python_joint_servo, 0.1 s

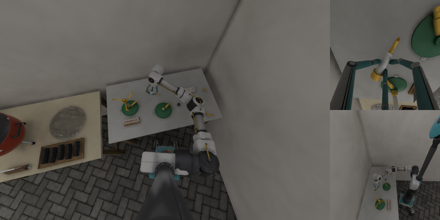R joints 75 3 -70 76 77 -90 -104, 615 169 87, -7 27 -96, -99 13 11, 27, tips 0 -22 199, 16 10 198, -16 10 198. Torso joints 330. Base. Camera 80 1 1029, 36 2 -93, 6 -100 0
arm.servo_j([1.313, 0.057, -1.220, 1.326, 1.351, -1.578, -1.812])
arm.gripper.move(0.027)
arm.move_thumb(0.000, -0.022, 0.199)
arm.move_index(0.016, 0.010, 0.198)
arm.move_middle(-0.016, 0.010, 0.198)
torso.move(0.330)
base.move(0.000, 0.000, 0.000)

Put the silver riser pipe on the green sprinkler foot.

arm.servo_j([1.278, 0.122, -1.151, 1.414, 1.386, -1.577, -1.625])
arm.gripper.move(0.012)
arm.move_thumb(0.000, -0.013, 0.197)
arm.move_index(0.012, 0.003, 0.196)
arm.move_middle(-0.012, 0.003, 0.196)
